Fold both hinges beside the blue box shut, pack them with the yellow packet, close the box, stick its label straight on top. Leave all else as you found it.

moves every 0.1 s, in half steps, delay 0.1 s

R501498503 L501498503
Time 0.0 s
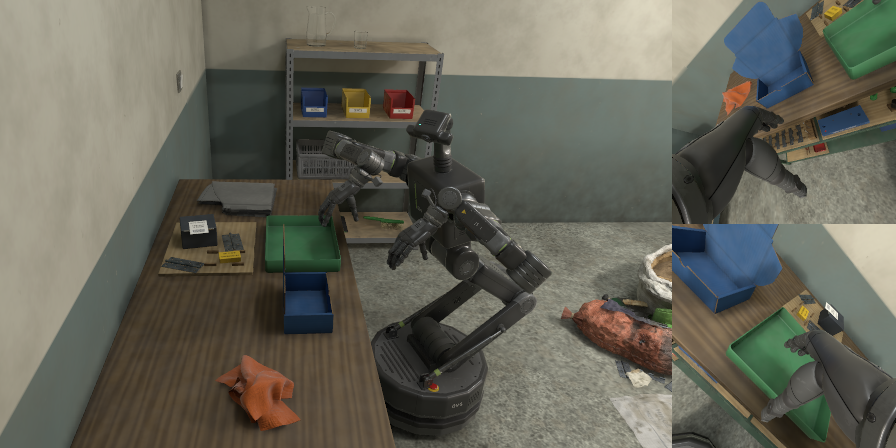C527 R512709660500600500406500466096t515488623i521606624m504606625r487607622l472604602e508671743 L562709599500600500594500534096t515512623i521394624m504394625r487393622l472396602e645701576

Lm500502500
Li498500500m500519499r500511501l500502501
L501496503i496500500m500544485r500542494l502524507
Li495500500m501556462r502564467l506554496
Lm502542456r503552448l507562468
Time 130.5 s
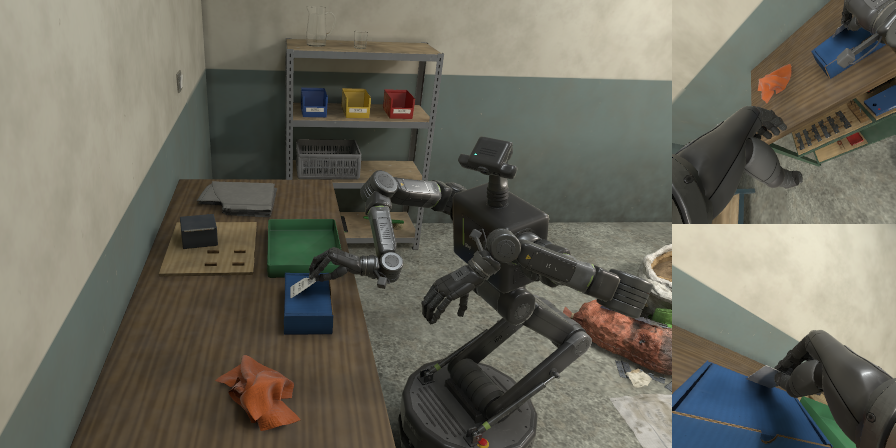C527 R493715580419558494442419509000t515539624i521549625m504551624r488546621l473549609e542676654 L574700521497600499598503519070t515496625i521410625m504411625r487410622l472408608e674674511

R510516503500500491500
R508516502501500482500e502494501
R507516504501500478500e501492503
R507514504502500480500
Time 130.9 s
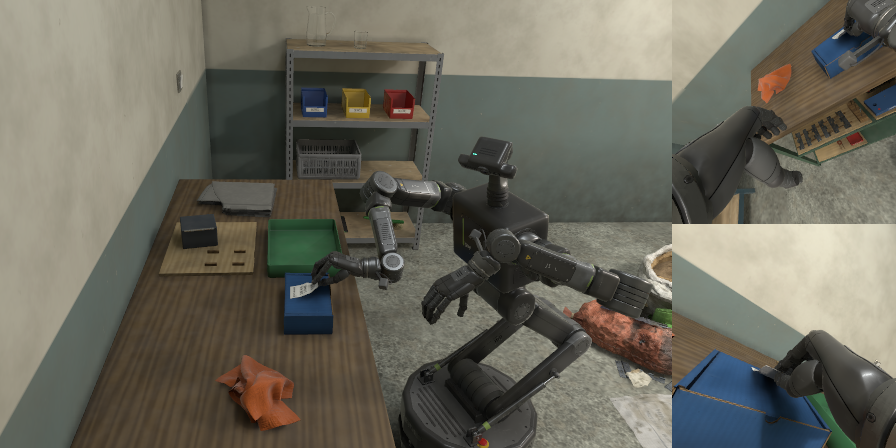C527 R495719580424565494435425508000t515539624i521549625m504551624r488546621l473549609e542677654 L574700521497600499598503519070t515496625i521410625m504411625r487410622l472408608e674674511

R505516503502500485500
R504510502
hold
hold
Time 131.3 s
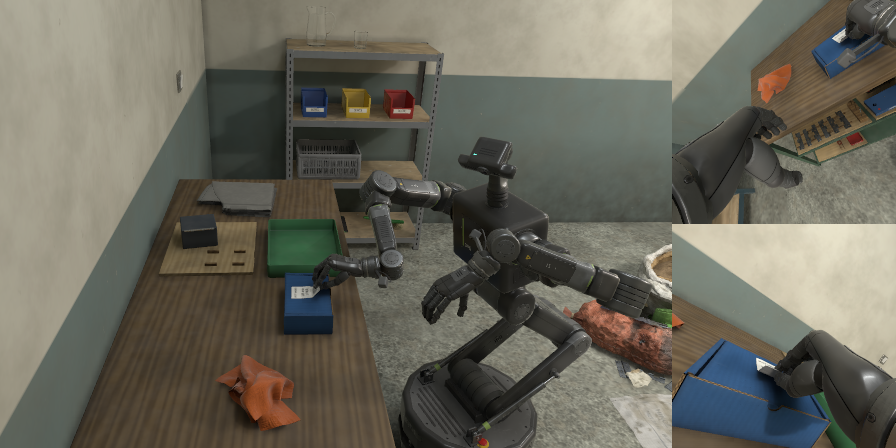C527 R496722580430571495428431508000t515539624i522549625m504551624r488546621l473549609e542677655 L574700521497600499598503519070t515496625i521410625m504411625r487410622l472408608e674674511

Rt500508498
R499498502499500497500t500506499m501496499
R494494503502500485500t500502500i500499500m500499500
R487492502502500471500t500499500i500501501m500500499
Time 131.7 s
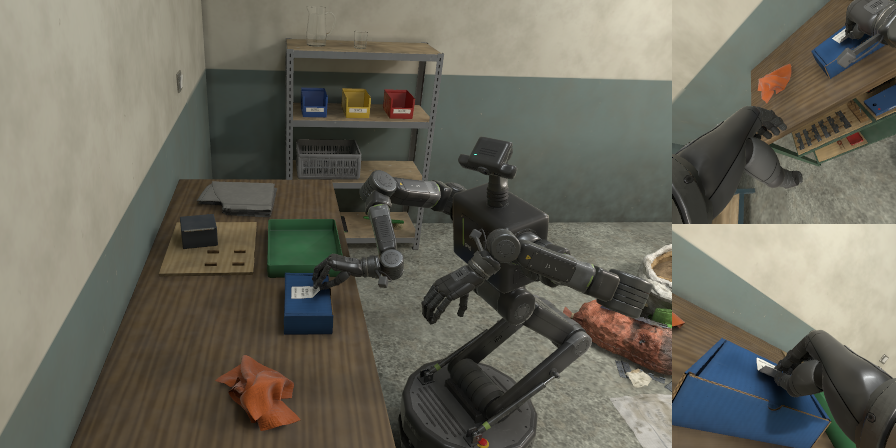C527 R496722580432573495427432508000t515539624i522550625m504551625r488547621l473549609e542677655 L574700521497600499598503519070t515496625i521410625m504411625r487410622l472408608e674674511

R485492503502500467500t500499499m500501499r500502500l500502500
R486494504501500466500t500498499i500502500m500502499r500502500l500503500
R489496503501500464500t500497500i500503501m500503500r500503500l500504500
R489498503503498465500t500494500i500509501m500507500r500508500l500506500
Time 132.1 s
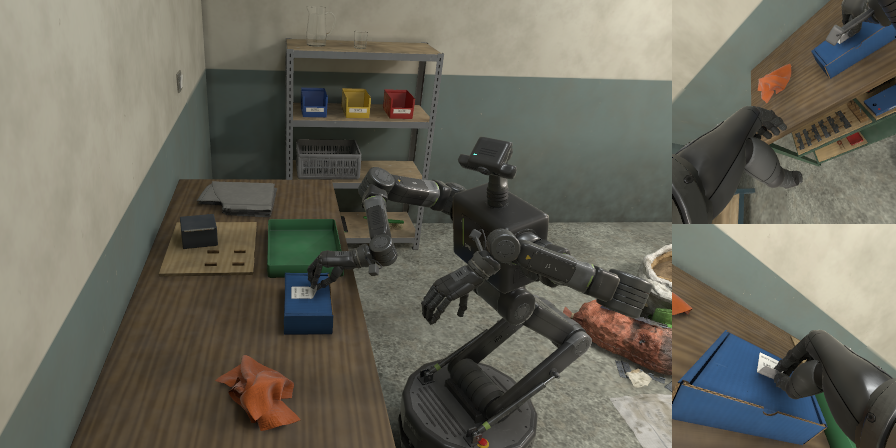C527 R494722580451587496413452507000t515537624i521549625m504552624r488548621l473551609e540675658 L574700521497600499598503519070t515496625i521410625m504411625r487410622l472408608e674674511

R489498503502498467500t500487500i500519500m500512501r500512500l499514500
R489500503501500466500t500478500i500520500m500515501r500522501l499517500
R489504503501500464500t500471499i500520498m500516501r500523500l499520500
R488508500503500465500t501468498i500519499m500517501r500516500l499518501
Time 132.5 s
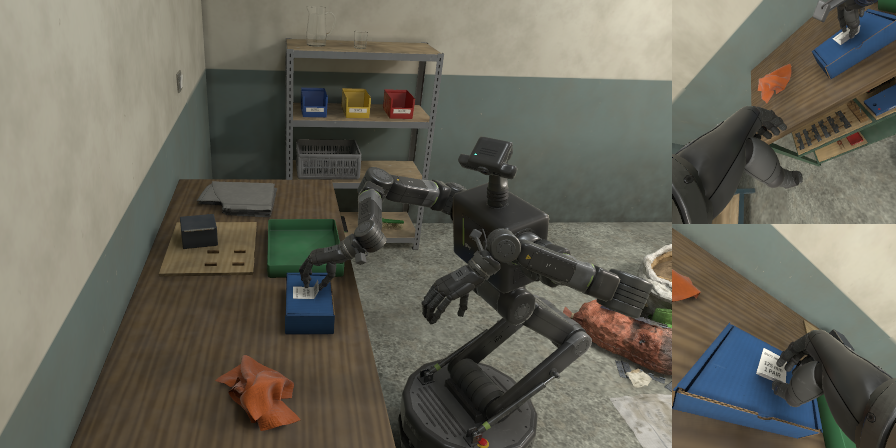C527 R492722580475597497403476506030t515522624i521567626m504566625r488565622l472566610e540676660 L574700521497600499598503519070t515496625i521410625m504411625r487410622l472408608e674674511

R488506500502500467500t501469496i500518499m500518500r500515500l500518500
R490504501502500467500t502476496m500514500r500513500l502512500
R491506504502500467500t503486498
R494508503501500469500t501493499l501504499
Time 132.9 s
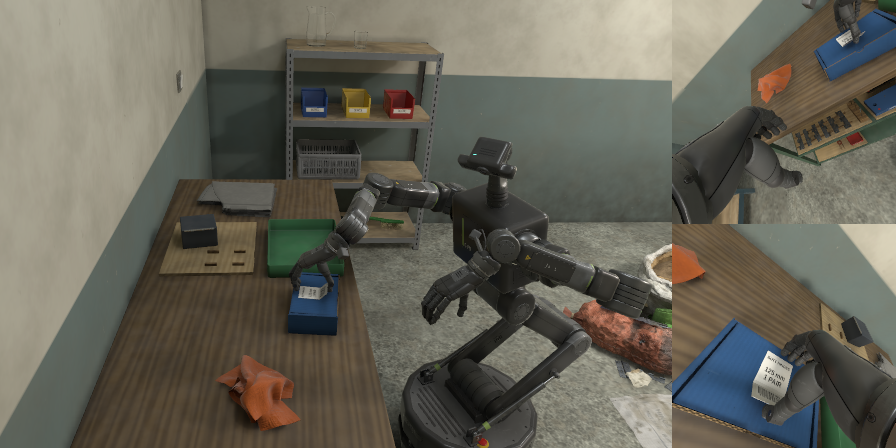C527 R490725580503600499400503506085t517487620i521587625m504586625r488587622l473588610e541679655 L574700521497600499598503519070t515496625i521410625m504411625r487410622l472408608e674674511

R498506504501500478500t500503500
R504510502502500488500t498512503
R508512502t498517504i499499501m500501501
R510512503t499516504
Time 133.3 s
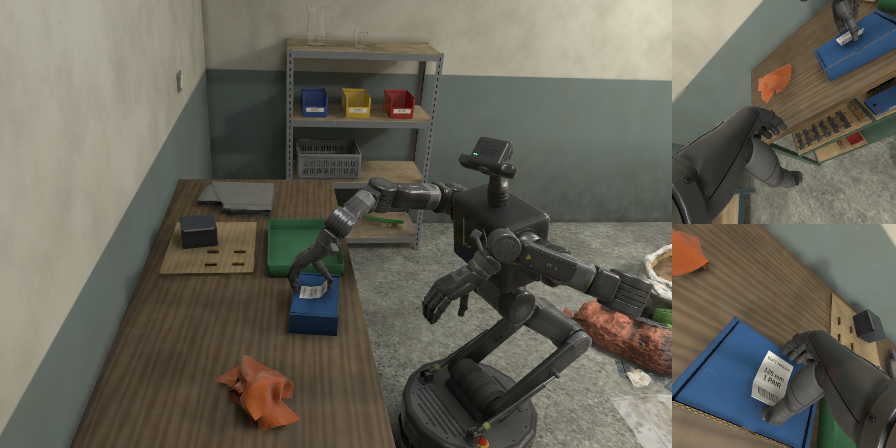C527 R490724580513599500401513506082t516492622i521589625m504588625r488588622l473590609e542680651 L574700521497600499598503519070t515496625i521410625m504411625r487410622l472408608e674674511

R511512504m501500501
R511512504
R512512502t500502500i499496501
R512512502i499495500m500497500
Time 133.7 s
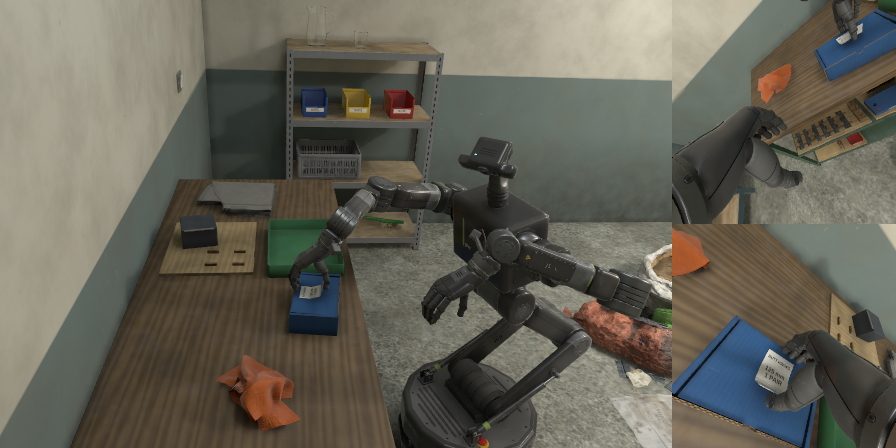C527 R491724580512599500401512506071t515505625i521591625m504591625r488588622l473590609e542680652 L574700521497600499598503519070t515496625i521410625m504411625r487410622l472408608e673674511

R512510502i500494500
R510508503i500492500m500496500
R507492504501500503500i500490501
R507476504499500511500i500490501
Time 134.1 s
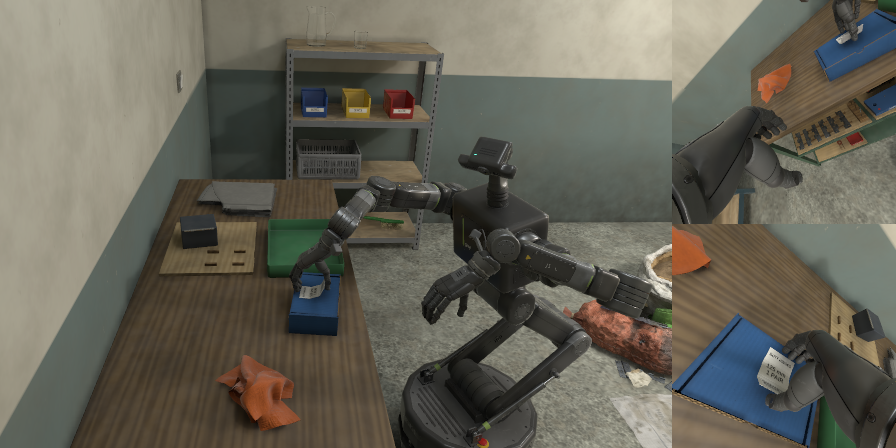C527 R492724580511599500401511506067t515505625i521587625m504587625r488588622l473590609e542679653 L574700521497600499598503519070t515496625i521410625m504411625r487410622l472408608e674674511

R503474504i500497500m500501500
Ri500503500
R503498504500500500500
Ri500503500
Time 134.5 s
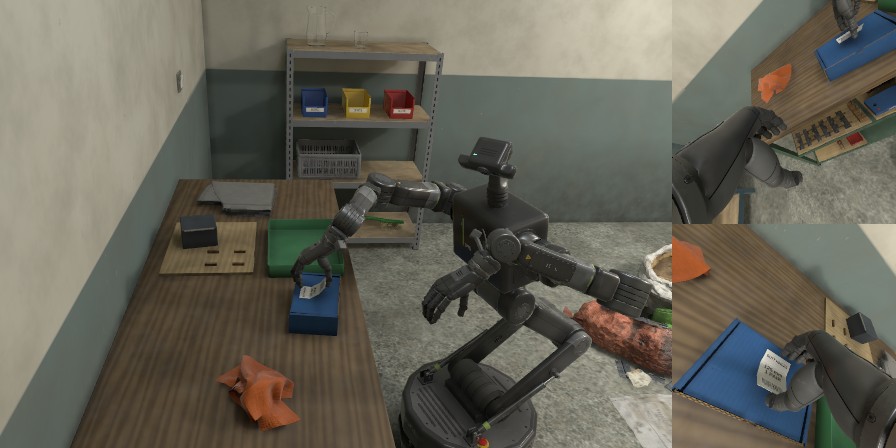C527 R493721580507600499400507506066t515506625i521585626m504588625r488588622l473590609e542677654 L574700521497600499598503519070t515496625i521410625m504411625r487410622l472408608e674674511

Ri500502500
hold
Rt500499500m500499500r500499500
R504500502499500502500t499500500i500502500m499500500r500497500l500497500
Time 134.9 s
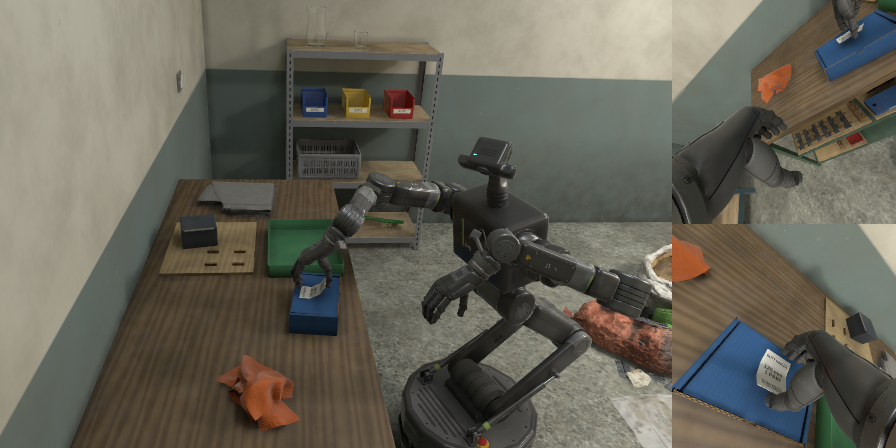C527 R493721580507600499400507506067t515505625i521588626m504588625r488588622l473590609e542677654 L574700521497600499598503519070t515496625i521410625m504411625r487410622l472408608e674674511

R505502498500500504500t500511500i500495500m500497500l500497500
R506506497502500505500t500502500i500499500l500499500
R508506498502500505500t500502500i500497500l499502499
R508508498499498506500t500508499i500496500m500496500
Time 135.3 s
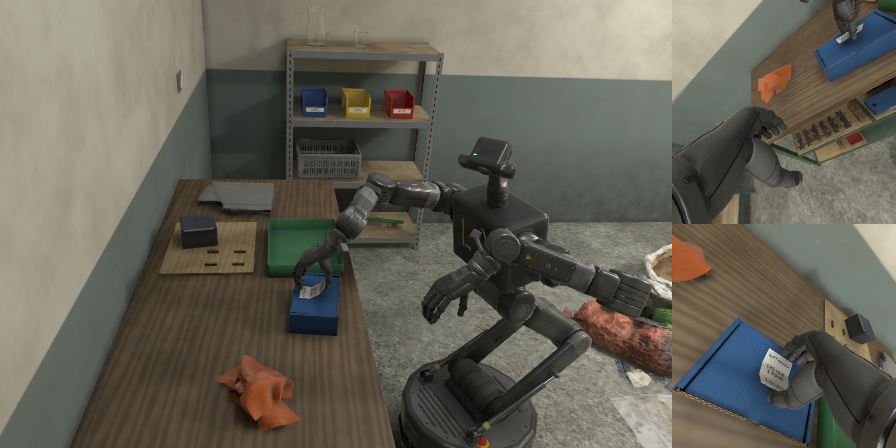C527 R493722579504600500400504506060t515511625i521586626m504585625r488585622l474584611e542678654 L574700521497600499598503519070t515496625i521410625m504411625r487410622l472408608e674674511

R507506499499498506500t501523497i500489499m500493499
R506508501500500504500t500502500i500500499m500499500
R504510500501500503500t500491500i500503500m500502500
R504514500
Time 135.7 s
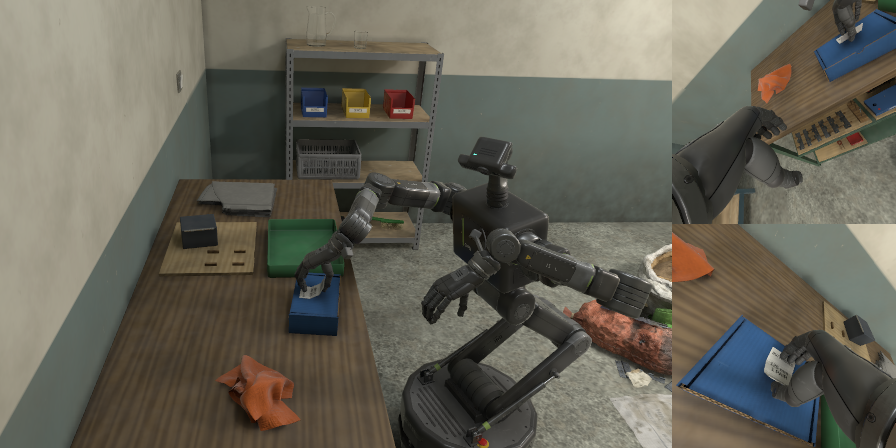C527 R494724579500600500400500505050t515517624i521582625m504582625r488585622l473584611e541678655 L574700521497600499598503519070t515496625i521410625m504411625r487410622l472408608e674674511

R504516502m500502500
R504506502499500497500
R505494503500500491500
R515488502499500486500
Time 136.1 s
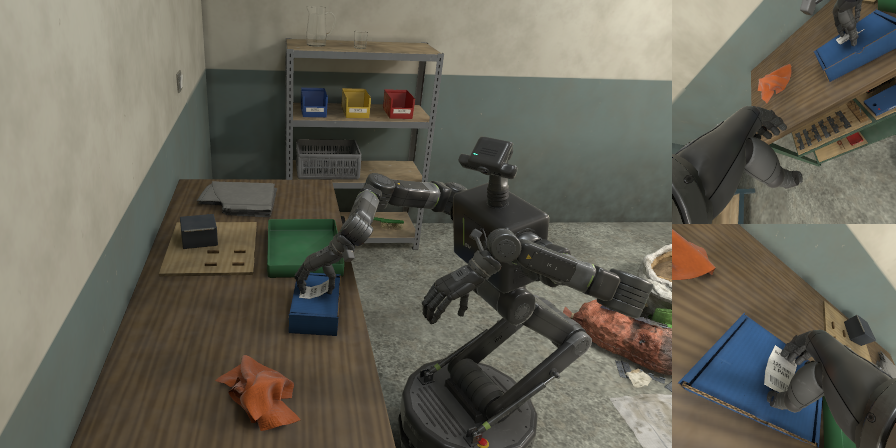C527 R495725578501600500400501505060t515510624i521585626m504584625r488585622l473584611e541679655 L574700521497600499598503519070t515496625i521410625m504411625r487410622l472408608e674674511

R531486501498500483500
R539490503500500484500
R536496501500500488500
R524506502499500493500
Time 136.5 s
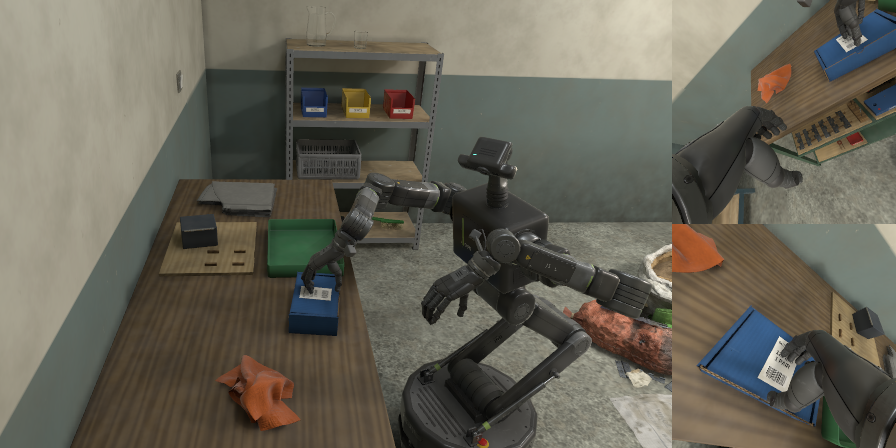C527 R502723578512599499401512505060t515510624i521584626m504584625r488585622l473584611e541678655 L574700521497600499598503519070t515496625i521410625m504411625r487410622l472408608e674674511

R511512501
R503510504
hold
hold
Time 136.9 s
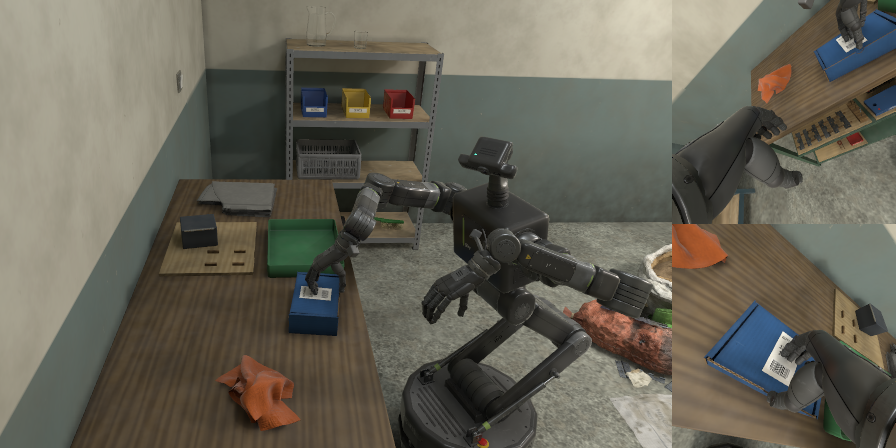C527 R503724578513599499401513505060t515510624i521585625m504584625r488585622l473584611e541678655 L574700521497600499598503519070t515496625i521410625m504411625r487410622l472408608e674674511

R503490506
R504470514
R507440533
R513420555
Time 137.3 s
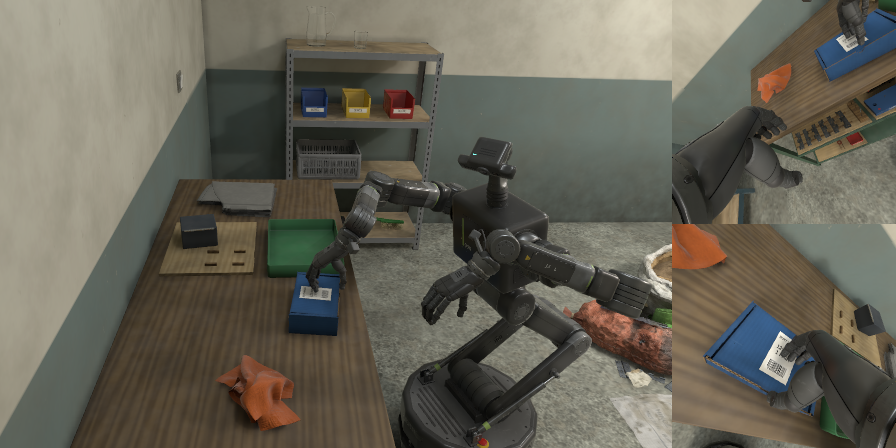C527 R504719581514599499401514505060t515510624i521584626m504584625r488585622l473584611e541675658 L574700521497600500598503519070t515496625i521410625m504411625r487410622l472408608e674674511

R516412566
R515414568
R514416565
R514420562
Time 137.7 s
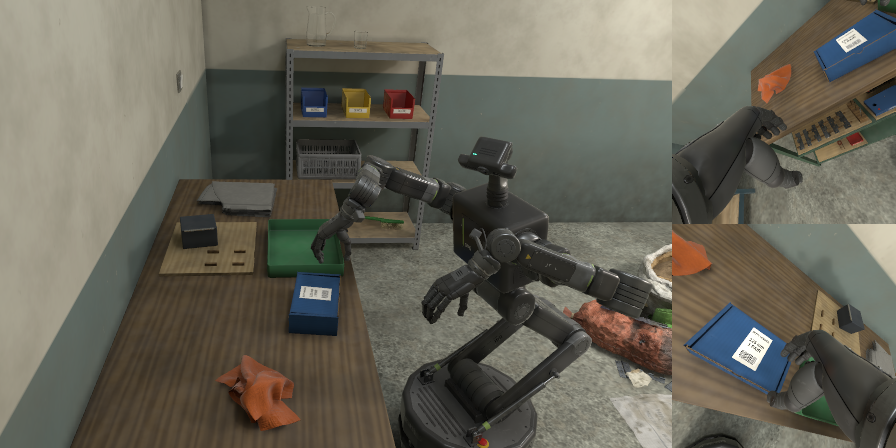C527 R507703593513599499401514505060t515509624i521584626m504584625r488585622l473584611e540668668 L574700521497600499598503519070t515496625i521410625m504411625r487410622l472408608e674674511

R510448540
R505480516
hold
hold
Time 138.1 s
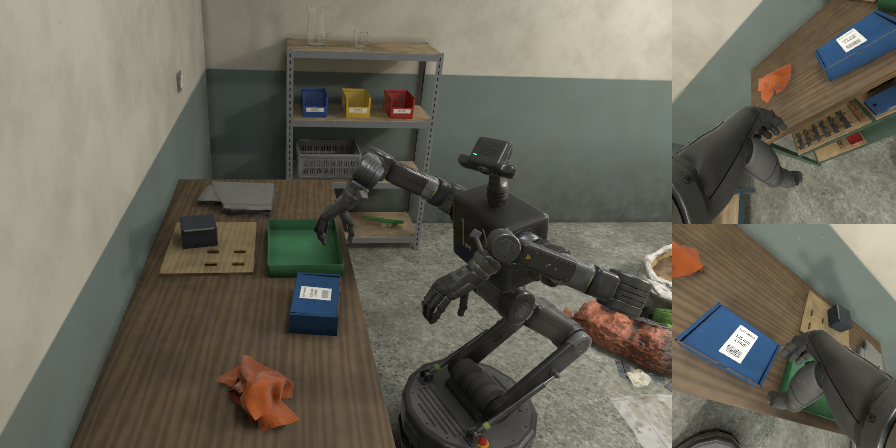C527 R508694599514599499401514505060t515509624i521584626m504584625r488585622l473584611e540662675 L574700521497600499598503519070t515496625i521410625m504411625r487410622l472408608e674674511

hold
hold
hold
hold
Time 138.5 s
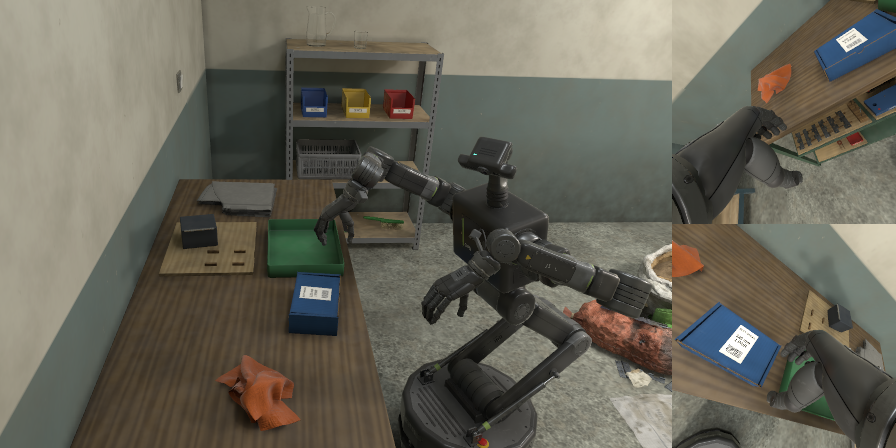C527 R508694599514599499401514505060t515509624i521584626m504584625r488585622l473584611e540662675 L574700521497600499598503519070t515496625i521410625m504411625r487410622l472408608e674674511

hold
hold
hold
hold
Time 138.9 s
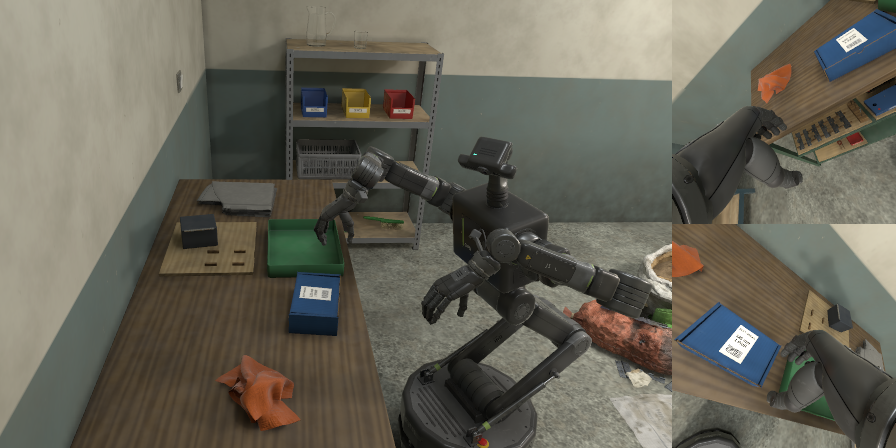C527 R508694599514599499401514505060t515509624i521584626m504584625r488585622l473584611e540662675 L574700521497600499598503519070t515496625i521410625m504411625r487410622l472408608e674674511

hold
hold
hold
hold
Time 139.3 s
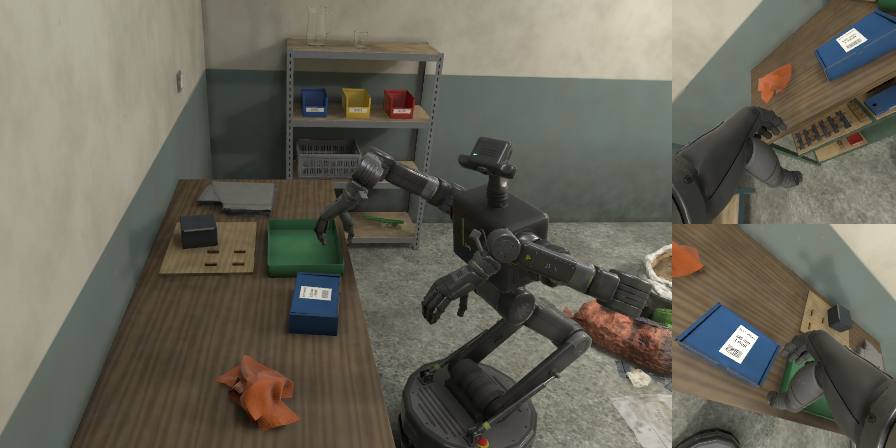C527 R508694599514599499401514505060t515509624i521584626m504584625r488585622l473584611e540662675 L574700521497600499598503519070t515496625i521410625m504411625r487410622l472408608e674674511

done
